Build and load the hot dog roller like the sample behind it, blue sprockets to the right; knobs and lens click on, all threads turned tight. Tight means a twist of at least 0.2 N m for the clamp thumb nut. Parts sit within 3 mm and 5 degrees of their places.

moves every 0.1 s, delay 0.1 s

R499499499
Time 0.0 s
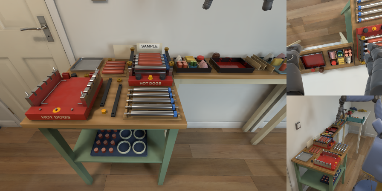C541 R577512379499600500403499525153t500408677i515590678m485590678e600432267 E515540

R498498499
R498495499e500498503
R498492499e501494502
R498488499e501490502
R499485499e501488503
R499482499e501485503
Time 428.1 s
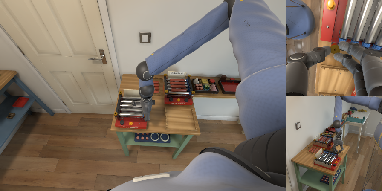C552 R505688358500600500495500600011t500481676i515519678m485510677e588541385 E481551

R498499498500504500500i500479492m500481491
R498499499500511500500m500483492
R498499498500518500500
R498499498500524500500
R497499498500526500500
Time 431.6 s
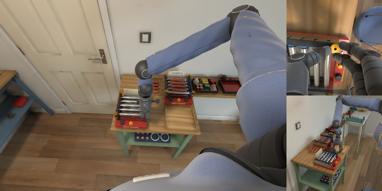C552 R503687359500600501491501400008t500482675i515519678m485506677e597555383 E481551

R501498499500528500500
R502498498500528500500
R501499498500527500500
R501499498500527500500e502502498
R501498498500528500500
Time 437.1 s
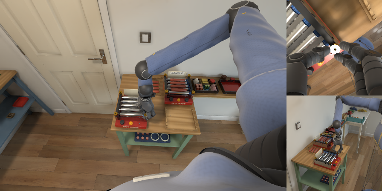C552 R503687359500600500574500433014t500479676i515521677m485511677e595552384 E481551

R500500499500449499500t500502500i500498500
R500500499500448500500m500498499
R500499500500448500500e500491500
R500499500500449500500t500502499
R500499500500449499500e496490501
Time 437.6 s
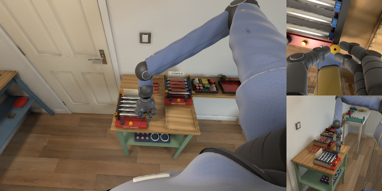C552 R504688358500600500600500509014t500480676i515521678m485510677e593549385 E481551

R500499500500450499500
R500499500500450500500e498490500
R499499500499451500500
R499499500499451500500t500503499i500498499
R499499500500450500500
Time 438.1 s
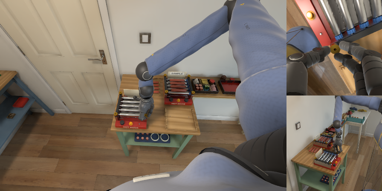C552 R504688358501600500548500588014t500480676i515521678m485510677e590544385 E481551

R499499499500453500500m500499500e498492500
R498499499500470500500
Rt500503499i500497500
hold
hold
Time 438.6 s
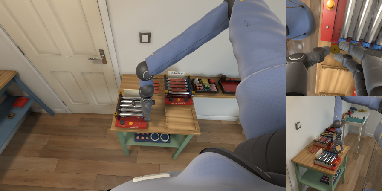C552 R505688358500600500497500600013t500480676i515520678m485510677e588541385 E481551

Rt500498501i500501500m500497501
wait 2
Rt500505499i500495499m500498499
Rt500515494i500487496m500490495
Rt500524489i500481492m500483491
R498499498500503500500t500525488i500480492m500481490
R498499498500509500500i500480492m500482491
R498499498500516500500m500484493
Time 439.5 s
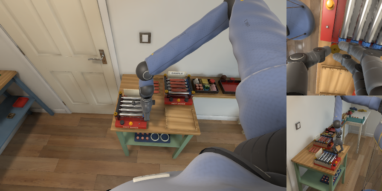C552 R505688358500600500499500600009t500481675i515519677m485507676e588541385 E481551

R498499498500522501500i500479492m500485493
R497499498500526501500m500486494
R497499498500528500500
R497499498501528500500e501504500
R497499499501528500500
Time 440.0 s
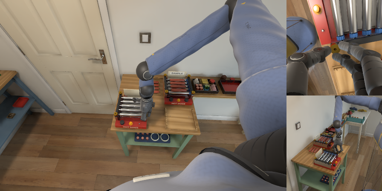C552 R505688358500600500538500592008t500482675i515519677m485505676e590544385 E481551

R497499499500527500500
R497499499500527501500
R497499499501528501500
R497499500501528500500e503504499
R497499500500528500500
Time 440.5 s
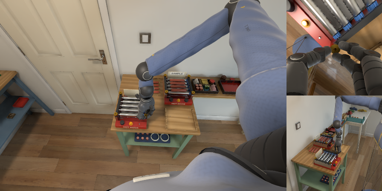C552 R504689358500600500579500562008t500482675i515519678m485505676e591547385 E481551

R497498500500527500500
R498499501501527500500
R498499501501528500500e505503499
R498498501500528501500
R498499501501527501500
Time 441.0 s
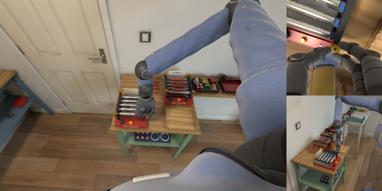C552 R504686358501600500598499520008t500482675i515519678m485505676e592547385 E481551

R499499501501528500500i500477490m500487493
R499499501501528500500e503503499
R499499501500528500500
R499499501500527500500
R500499501501527500500
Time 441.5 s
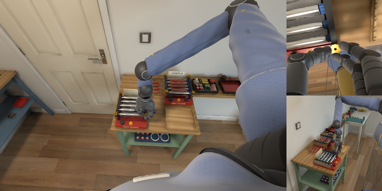C552 R503687358500600500593500464008t500482675i515519678m485505676e593550385 E481551

R500499501501528500500
R500499501501528500500m500488494e506504499
R500499501500527500500
R500499501500527500500
R501499501501528500500e505504498
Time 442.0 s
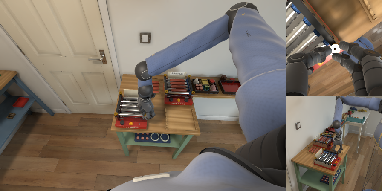C552 R503689359500600500564500423008t500482675i515519678m485505676e595554384 E481551

R501499500501528500500
R501499500500528500500
R501499500500527500500
R501499500500528500500e504503498
R501499500500528500500
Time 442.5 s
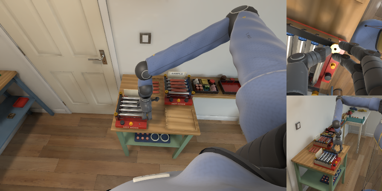C552 R503689359500600500523500403008t500482675i515519678m485505676e596556383 E481551

R501499499501527500500
R502499499501527500500t500522490i500476490m500489495
R502499499500528500500e506502498
R501499499500528500500
R501499498500528499500
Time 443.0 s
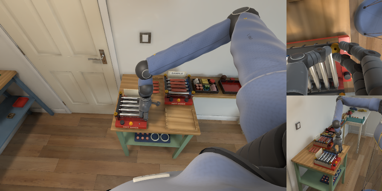C552 R503688359500600501473501404008t500482675i515519678m485505676e598557383 E481551

R501499498500528500500
R501499498500527500500
R502499498500527500500
R501499497500528500500e503503498
R501499497500528500500
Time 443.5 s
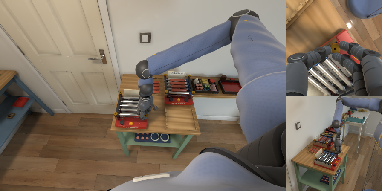C552 R504688360500600500426500433008t500482675i515519678m485505676e599559382 E481551

R501499497500527500500
R501499497500528500500
R500499497500528500500e503504498
R500499497500522500500i500476489
hold
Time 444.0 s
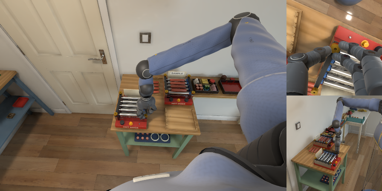C552 R504688360500600500402500479008t500482675i515519678m485505676e600561382 E481551

hold
R499499497500500500500
Rm500490496
hold
R499499497500505500500
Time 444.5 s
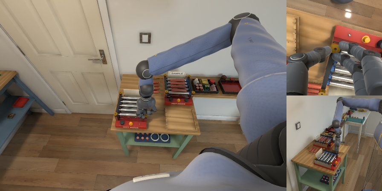C552 R504688360500600500401500489008t500482675i515519678m485505676e600561382 E481551

R500499496500516500500
R500499496500525500500
R499499496500528500500e504502499
R499499496500528500500
R499499496500527500500
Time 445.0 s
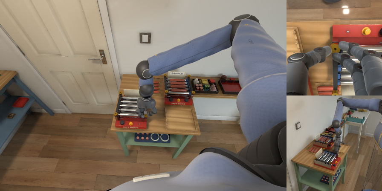C552 R505688359500600500401500515008t500482675i515519678m485505677e600562381 E481551

R499499496500527500500
R498499496500528501500
R498499496501528501500e505503498
R498499496501527500500
R497498497500528500500
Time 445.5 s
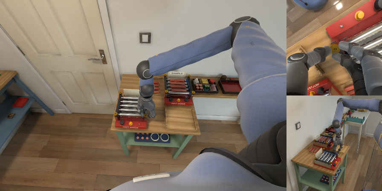C552 R505688359500600501424500565008t500482675i515519678m485505677e601564381 E481551

R497499497500528501500
R497499497500521501500
R497498497500510500500
R497499498500503500500i500475488
hold
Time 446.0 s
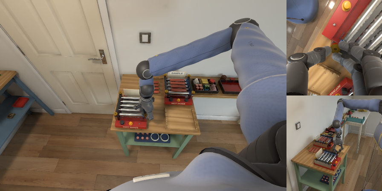C552 R505688359501600500456500590008t500482675i515519678m485505677e601565381 E481551

hold
R499499499500500500500
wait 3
R500499499500500500500
hold
hold
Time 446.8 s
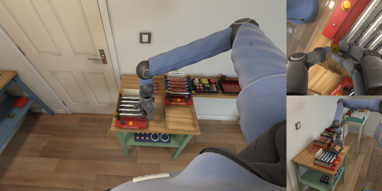C552 R505688359501600500457500590008t500482675i515519677m485505677e602566381 E481551

hold
Rt500516493i500482492m500494497
Rt500505498i500494498m500498499
Rt500499500i500501500m500501500
Rt500498500i500502500m500502500
Rt500497500i500503500m500503500
Rt500496500i500504500m500506500
Rt500491501i500507500m500520501
Rt500494501i500505500m500521501
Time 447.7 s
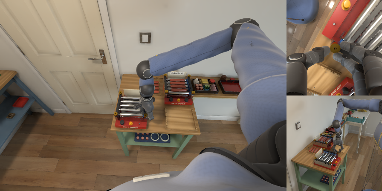C552 R506688359501600500457500590014t500479676i515523678m485507677e602566380 E481551

Rt500497501i500501500m500514501
Ri500498500m500504500
R499498498
R497498498m500499500
R496498498500494501500
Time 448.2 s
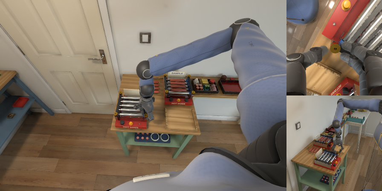C552 R505688359501600500457500590031t500473677i515526678m485526678e602566381 E481551

R497499498500477501500
R499499499500460500500e502495500
R500499499500452499500
R500498500500451499500
R499499500500451500500e503494500
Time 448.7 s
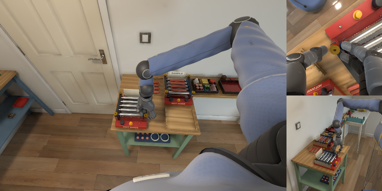C552 R505688359500600500419500559030t500473677i515525678m485525678e601564381 E481551

R499499500500451500500
R499498499500451499500
R499498499500451499500e499496500
R499499499499451500500
R499499499499451500500e500492500
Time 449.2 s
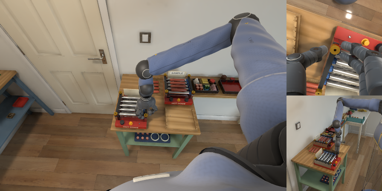C552 R504687359500600501402500482030t500473677i515525678m485525678e600561382 E481551

R499500499500451499500
R498498499500451500500
R498498499500451500500e500494500
R499499498500452500500
R498499498500451499500
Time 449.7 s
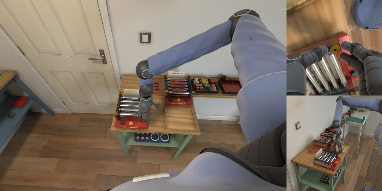C552 R504688359500600500461500408030t500473677i515525678m485525678e598558382 E481551

R498498498500451499500e496495501
R498498498500451500500
R499499498500451500500
R500499498500451499500e498493501
R499499498500452499500
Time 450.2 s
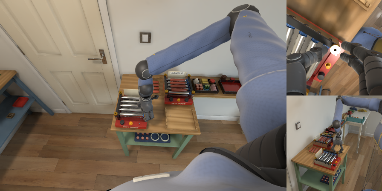C552 R504688359500600500541500409030t500473677i515525678m485525678e597555383 E481551

R499498498499451500500
R499499497499451500500e500492501
R500498498500451500500
R500498498500452500500
R500498498500451499500e500494500
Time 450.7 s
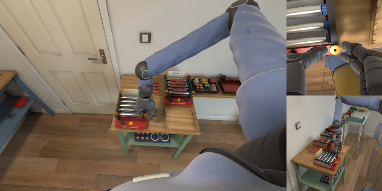C552 R504688358500600500599500484030t500473677i515525678m485525678e594550384 E481551

R500499498500451499500
R500499498500451500500e499492500
R501500498499451500500
R501498498500451500500
R501498499500451499500e499493500
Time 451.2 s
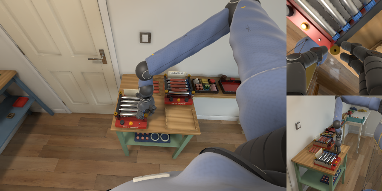C552 R504688358500600500573500568030t500473677i515525678m485525678e592546385 E481551

R500499498500453499500
R499499498500469500500e499494500
R499498499500488500500
hold
hold
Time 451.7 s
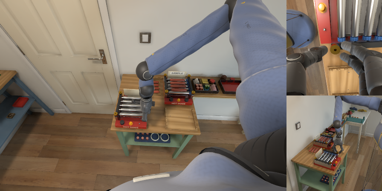C552 R504688358500600501518499598030t500473677i515525678m485525678e590543385 E481551

hold
hold
hold
R499499498
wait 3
Rt500505500i500496500m500496500
hold
Rt500505500i500496500m500496500
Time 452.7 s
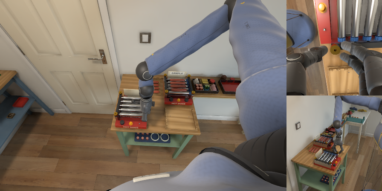C552 R504688358500600501519499598029t500474677i515525678m485525678e590543385 E481551

Rt500505500i500496500m500496500
Rt500505500i500496500m500496500
Rt500505500i500496500m500496500
Rt500500499i500501500m500496500
Rt500499499i500501500m500496500
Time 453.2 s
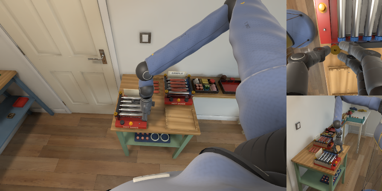C552 R504688358500600501519499598017t500480677i515520678m485519678e590543385 E481551

Rm500495500
Rt500506499i500496499m500498499
Rt500515495i500489497m500493497
Ri500489496m500492496
R500500499500503500500t500515494i500489496m500490496
R500501500499509500500t500517492i500487495m500488495
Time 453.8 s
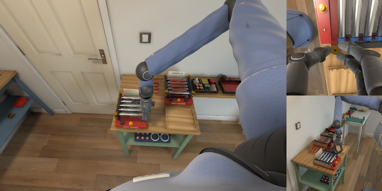C552 R504688358500600501519499598013t500482676i515519678m485516678e590543385 E481551

R500501499499517500500t500520492i500486495m500487495
R500501499500523500500t500522490i500484494m500485494
R500500499500526500500t500524488i500482493m500483493
R500500499500528500500t500525488i500481493
R499500499500528500500e504506499
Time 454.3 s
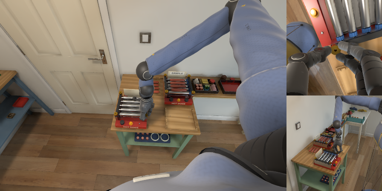C552 R504688358500600500548500588012t500482676i515518677m485515677e592546385 E481551

R499500499501528499500
R499500499501528499500
R500500500500528500500
R500500500500528500500
R500500499500528500500e504504499
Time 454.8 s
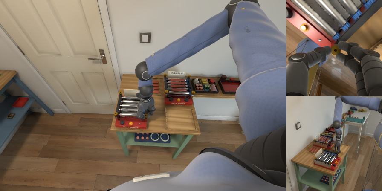C552 R504688358500600500585500553011t500482676i515518677m485514677e593548385 E481551

R500500499500528500500
R500500499500528500500
R500500499501528500500
R500500499501528500500
R500500500500528500500
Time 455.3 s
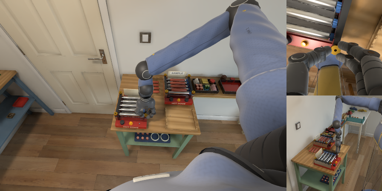C552 R504688358500600500600500510011t500482676i515518677m485514677e594550384 E481551

R500500500500528500500
R500500499500528500500
R500500499500528500500e503501499
R500500499500528499500
R500500499500528499500
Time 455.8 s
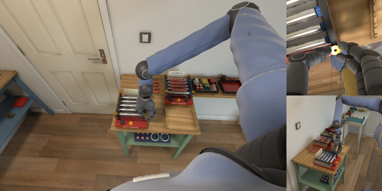C552 R503687359499600500590500456011t500482676i515517677m485515677e595552384 E481551

R500500499500528500500
R500500499501528500500
R500500499501528500500e504503499
R500500499500528500500
R500500499500528500500
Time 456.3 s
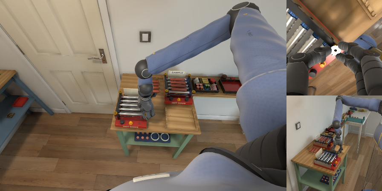C552 R503687359500600500556500417011t500483676i515518677m485515677e596553384 E481551

R500500499500527500500
R500500499500528500500
R500500499500528500500
R500500499501528500500e503504498
R500500499501528500500
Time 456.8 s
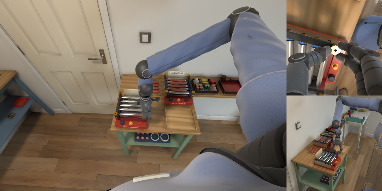C552 R503688360500600499509499400011t500483676i515518677m485515677e598557383 E481551

R500500499500527500500
R500500499500527500500
R500500499501527500500e503505498
R500500498501528500500
R500500498500528500500
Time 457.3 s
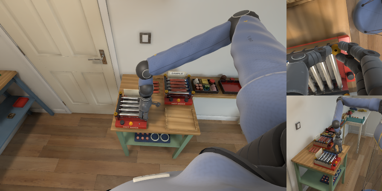C552 R504689360500600500460500408011t500483676i515518677m485515677e599559382 E481551

R500500499500528500500e505504498
R500500499500528500500
R499499498500527500500
R499500499501527500500
R499500499501528499500e502502500
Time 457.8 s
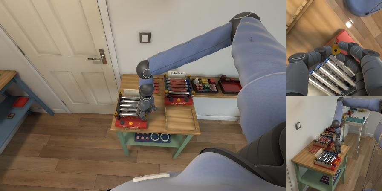C552 R504688360500600499420499440011t500483676i515518677m485515677e600561382 E481551

R499499499500528500500
R499500499500528500500
R499500499500528500500
R499499499501527500500
R499499499501522500500e503501499
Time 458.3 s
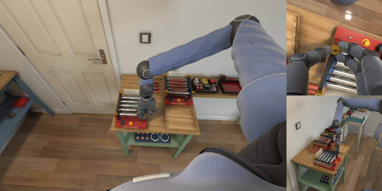C552 R505689360500600499402500482011t500483676i515518677m485515677e601563381 E481551

R499500499500512500500
hold
hold
R499499499501511499500
R499499499501523499500
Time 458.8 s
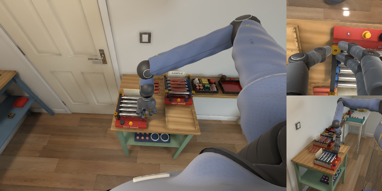C552 R505688359500600499400500507011t500483676i515518677m485515677e602563381 E481551

R499500499500528500500
R499499499500526500500
R499499499500516500500
R499500500501506500500
hold
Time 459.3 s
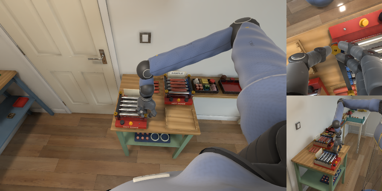C552 R505688359500600499411500545011t500483676i515518677m485515677e602565381 E481551

hold
R499499499500500500500
hold
hold
hold
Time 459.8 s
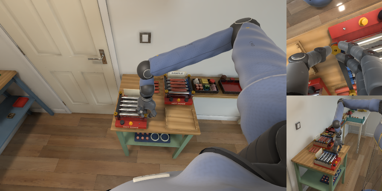C552 R505688359500600500411500546011t500483676i515518677m485515677e603565381 E481551

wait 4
Rt500523489i500482492
R499499499500502500500t500511496i500491497m500492497e500496500
R498499499500501499500t500499500i500500501m500500501e496490503
R498499499500485499500t500498500i500502500m500502500e493485504
R498500500500468500500t500498500i500503500m500503500e495487502
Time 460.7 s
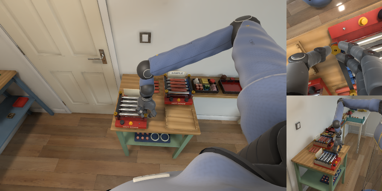C552 R505688359500600500412500547012t500482676i515518678m485515677e601563381 E481551

R499500500500458500500t500498499i500504499m500504499
R499499500500453500500t500495499i500506500m500508500e500495500
R499498499500451500500t500495499i500504500
R499498499500451500500e499493500
R498499499500451500500t500498501m500503501
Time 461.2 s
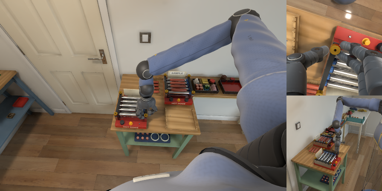C552 R504689359500600500401500484024t500476676i515523678m485521677e599558382 E481551

R498499499500452500500t500500501e503501499
R499499498500452499500
R499498499500453499500
R498498499500452500500
R499499498499451500500e500493500
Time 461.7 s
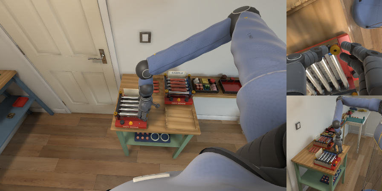C552 R504688359500600500451500413029t500473677i515524678m485525678e597556383 E481551

R499499498500451500500
R498499498500452500500
R499500497500451500500
R499498498500451500500e498491501
R499499498500451500500
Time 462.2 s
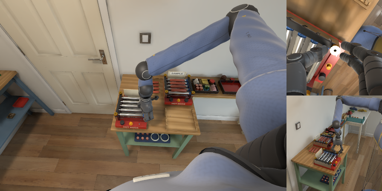C552 R504689359500600500538500407029t500474677i515524678m485525678e596554384 E481551

R499498498500451500500
R499498498500452500500e498493501
R500499498500451500500
R500499498500450500500
R500499497500451500500e499494500
